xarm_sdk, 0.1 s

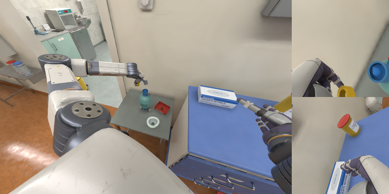R 498 -47 1275, 64 75 -19, 68 -66 -33, 96, tips 15 -12 123, 21 106 124, 4 106 125, -13 107 122, -28 104 102. L 472 538 1035, -7 35 -94, -98 -19 0, 19, tips 15 -22 124, 15 -67 126, 7 -45 64, -10 -43 57, -22 -41 52. Base. Head 46 48. Camera 104 57 1530, 47 49 -74, 72 -69 0
right.set_servo_cartesian([498.0, -47.2, 1274.9, -119.7, -67.8, -12.7])
right.set_gripper_position(850)
right.move_thumb(14.9, -12.0, 123.1)
right.move_index(21.1, 105.6, 124.2)
right.move_middle(3.9, 106.3, 125.3)
right.move_ring(-12.5, 106.7, 121.6)
right.move_little(-28.1, 104.4, 102.2)
left.set_servo_cartesian([471.9, 537.5, 1034.5, 180.0, 20.6, -79.3])
left.set_gripper_position(166)
left.move_thumb(14.9, -22.1, 124.0)
left.move_index(15.2, -67.2, 125.9)
left.move_middle(6.8, -44.6, 64.4)
left.move_ring(-9.8, -42.6, 57.1)
left.move_little(-21.8, -41.4, 52.3)
base.move(0.0, 0.0, 0.0)
head.move(46.4, 47.7)

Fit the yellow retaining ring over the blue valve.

right.set_servo_cartesian([498.7, -47.1, 1274.7, -119.7, -67.8, -12.6])
left.set_servo_cartesian([490.5, 497.7, 1036.5, 179.9, 20.7, -79.2])
left.set_gripper_position(33)
left.move_thumb(15.3, -29.7, 122.5)
left.move_index(15.8, -60.4, 124.0)
left.move_middle(6.8, -44.8, 64.5)
left.move_ring(-9.9, -42.8, 56.9)
left.move_little(-21.5, -41.4, 52.4)
base.move(0.1, -0.2, 0.0)
head.move(46.3, 47.5)
